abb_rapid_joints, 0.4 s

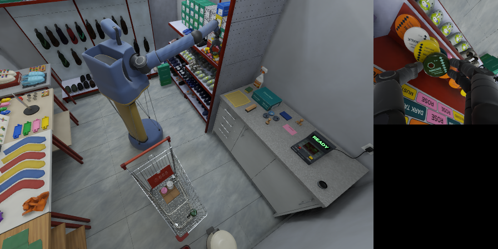R joints 115 36 -128 51 -72 28 3, 1020 -565 1196, 20 3 -98, -22 98 -1, 59, tips 0 -41 176, 15 40 178, -15 40 178. Torso joints 775. Base. Camera -803 -1289 2178, 51 32 -80, 54 -84 2
MoveAbsJ [114.7,36.3,-128.1,50.9,-72.0,28.3,3.0], vmax, fine, tool0;
g_MoveTo 59.1;
Set_thumb [0.0,-41.4,176.5];
Set_index [15.2,40.3,177.9];
Set_middle [-15.2,40.1,178.0];
Set_torso [774.7];
Set_base [0.0,0.0,0.0];

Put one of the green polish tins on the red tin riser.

MoveAbsJ [114.6,36.3,-128.1,50.9,-71.9,28.3,3.0], vmax, fine, tool0;
g_MoveTo 70.8;
Set_thumb [0.0,-48.4,176.7];
Set_index [15.2,46.5,178.0];
Set_middle [-15.2,46.1,178.0];
Set_base [0.1,0.1,0.0];
